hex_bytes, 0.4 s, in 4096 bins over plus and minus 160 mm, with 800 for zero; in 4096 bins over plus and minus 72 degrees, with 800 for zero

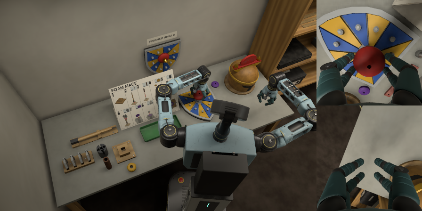R 677 1380 965, 0 100 0, -78 0 62, 22, tips 19 -19 131, 19 19 131, -19 19 131, -19 -19 131. L 270 1432 1054, -1 100 -1, -80 0 60, 65, tips 19 41 131, 19 -40 131, -19 -41 131, -19 41 131. Base. Camera 1515, 0 83 56, 100 0 0

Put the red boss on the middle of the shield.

800800800800800800CE78008008008008008008008008008008008008027FF80A7FF7F98026DA800800800800800800800800800800800800800800800
